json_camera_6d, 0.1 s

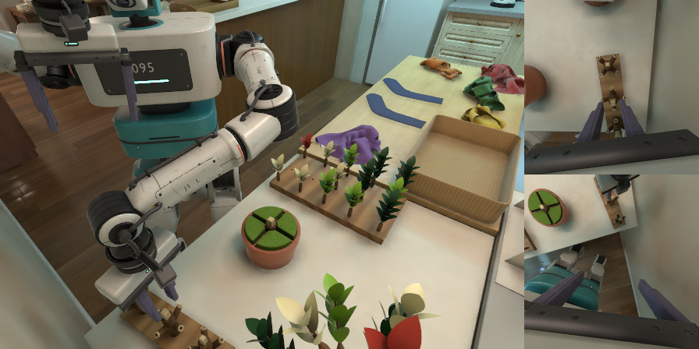R -326 -110 550, -16 70 69, -88 22 -42, 128. L -196 257 558, 3 76 65, -49 57 -66, 36. Base. Camera 694, -2 -76 -65
{"right": {"position": [-0.326, -0.110, 0.550], "rotation": [0.444, 0.677, -0.587, -0.882, 0.216, -0.419], "gripper": 0.128}, "left": {"position": [-0.196, 0.257, 0.558], "rotation": [0.871, 0.301, -0.388, -0.491, 0.574, -0.655], "gripper": 0.036}, "base": [0.000, 0.000, 0.000]}

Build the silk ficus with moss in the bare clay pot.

{"right": {"position": [-0.326, -0.110, 0.550], "rotation": [0.444, 0.677, -0.586, -0.882, 0.216, -0.418], "gripper": 0.128}, "left": {"position": [-0.201, 0.259, 0.557], "rotation": [0.866, 0.306, -0.395, -0.499, 0.564, -0.658], "gripper": 0.036}, "base": [0.000, 0.000, 0.000]}
